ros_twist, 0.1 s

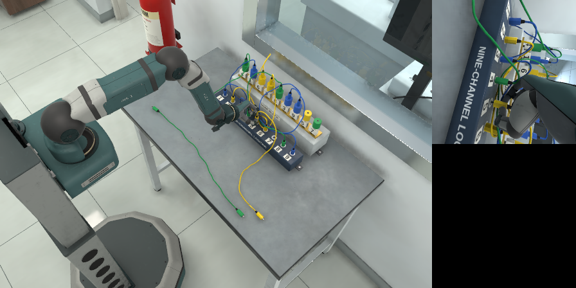R 715 -158 875, 48 -65 -60, 83 56 6, 2, tips 17 34 106, 18 58 108, 7 45 63. Base. Camera -70 -766 2125, 38 42 -82, 73 -68 -1

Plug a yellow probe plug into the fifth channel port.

twist: {linear: {x: 0.000, y: -0.005, z: -0.010}, angular: {x: 0.13, y: 0.09, z: -0.05}}
gripper: {position: 0.000}
thumb: {thumb_x: 0.000, thumb_y: 0.000, thumb_z: 0.000}
index: {index_x: 0.000, index_y: 0.000, index_z: 0.000}
middle: {middle_x: 0.000, middle_y: 0.000, middle_z: 0.000}
cmd_vel: {linear: {x: 0.000, y: 0.000}, angular: {z: 0.00}}
